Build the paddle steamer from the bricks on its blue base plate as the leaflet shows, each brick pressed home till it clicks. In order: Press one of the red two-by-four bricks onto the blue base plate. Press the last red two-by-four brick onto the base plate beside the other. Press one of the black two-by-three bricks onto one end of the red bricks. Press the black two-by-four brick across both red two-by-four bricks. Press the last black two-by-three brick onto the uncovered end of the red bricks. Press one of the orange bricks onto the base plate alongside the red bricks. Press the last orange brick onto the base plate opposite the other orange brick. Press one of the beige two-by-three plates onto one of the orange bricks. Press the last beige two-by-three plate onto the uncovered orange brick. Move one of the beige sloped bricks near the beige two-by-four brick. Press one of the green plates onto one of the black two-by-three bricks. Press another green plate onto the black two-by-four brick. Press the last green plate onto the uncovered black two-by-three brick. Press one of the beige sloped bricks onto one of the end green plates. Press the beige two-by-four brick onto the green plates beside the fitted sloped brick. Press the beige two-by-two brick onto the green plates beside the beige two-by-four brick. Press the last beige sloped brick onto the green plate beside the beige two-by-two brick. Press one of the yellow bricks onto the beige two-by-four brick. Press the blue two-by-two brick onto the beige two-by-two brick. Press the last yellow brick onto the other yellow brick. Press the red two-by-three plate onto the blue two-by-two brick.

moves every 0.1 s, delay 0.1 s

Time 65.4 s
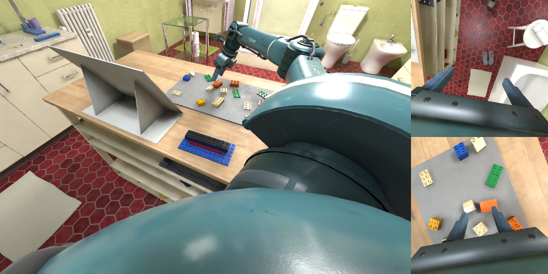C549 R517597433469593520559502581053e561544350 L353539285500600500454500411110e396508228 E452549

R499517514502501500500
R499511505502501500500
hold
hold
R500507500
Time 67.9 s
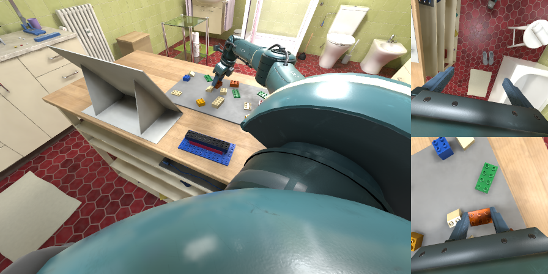C549 R517609438469592523561501579046e548549353 L353539285500600500454500411110e396508228 E452549

R500472494500495500500
R501465487499491500500
R501468475499486500500
R502479463500483500500
R502490457500482501500
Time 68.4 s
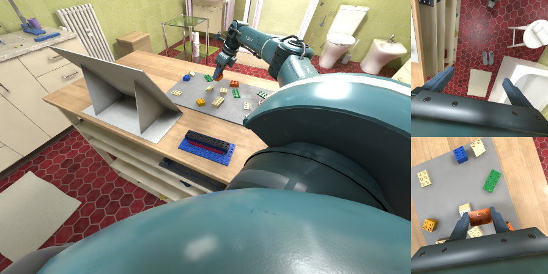C549 R517595433467592519551501586046e558544351 L353539285500600500454500411110e396508228 E452549

R502496455499481501500
R501499455498481500500
R501501456499481500500
R500501457499481501500
R499501458499481501500
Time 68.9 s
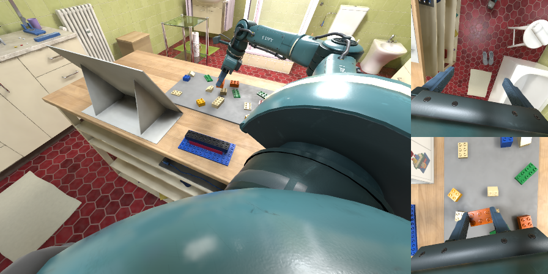C549 R518592410463592508520499598046e578540342 L353539285500600500454500411110e396508228 E452549

R498500458499481500500
R498500458499481500500
R497501459499481500500
R496501460499481500500
R495501460500481500500
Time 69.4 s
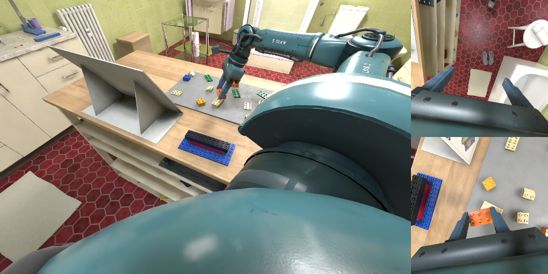C549 R517591388462592495486499599046e587536336 L353539285500600500454500411110e396508228 E452549

R494500459500481500500
R494499460499481500500
R493499460499481500500
R491500460500481500500
R490500460500482500500
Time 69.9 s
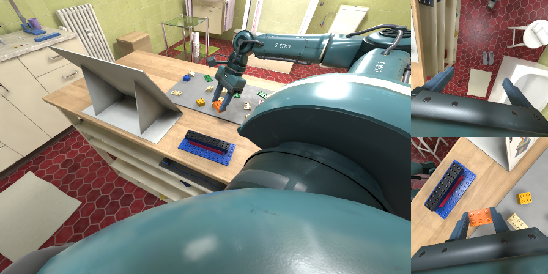C549 R513592367466593483453499588046e591533332 L353539285500600500454500411110e396508228 E452549

R489499460499481500500
R489499459499481500500
R488500459500481500500
R487501458500481500500
R486502457499482500500
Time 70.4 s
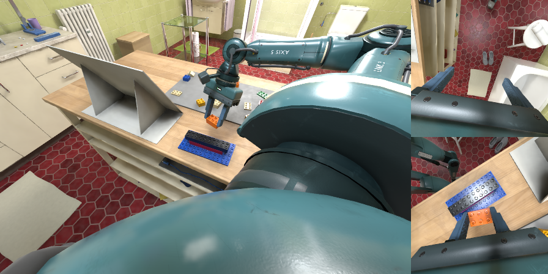C549 R508592346475593473426499567046e590533332 L353539285500600500454500411110e396508228 E452549

R486506458499482500500
R488514464500484500500
R491521473500487500500
R495522485500492501500
R498517494
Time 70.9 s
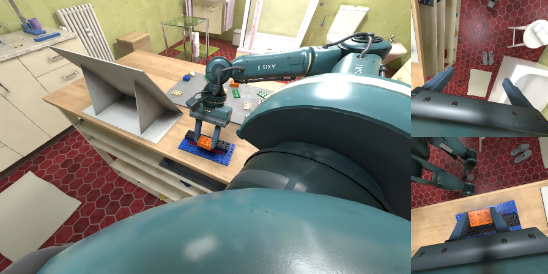C549 R501597327484593467409500542046e584538338 L353539285500600500454500411110e396508228 E452549

R500509499
hold
hold
hold
R500505502
R500511504499500500500
